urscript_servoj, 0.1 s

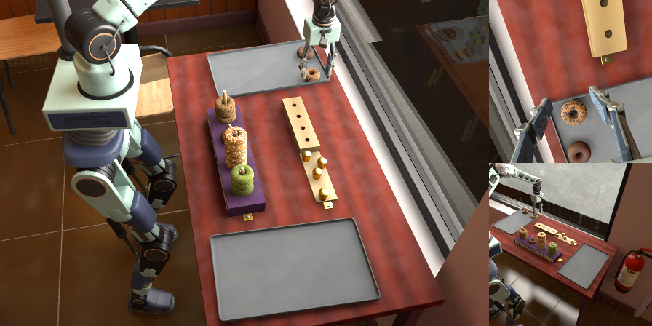R joints -36 65 -37 64 38 63 78, 636 194 80, -1 0 -100, -98 -18 1, 70. Torso joints 436. Base. Camera 376 -1050 1113, 1 64 -76, 100 -4 -1
servoj([-0.6244, 1.1313, -0.6384, 1.1157, 0.6562, 1.0941, 1.3592])
rq_move(125)
set_torso([0.436])
set_base([0.000, 0.000, 0.0000])

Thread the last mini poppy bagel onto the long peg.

servoj([-0.6234, 1.1298, -0.6379, 1.1179, 0.6568, 1.0934, 1.3571])
set_base([-0.003, 0.027, -0.0001])
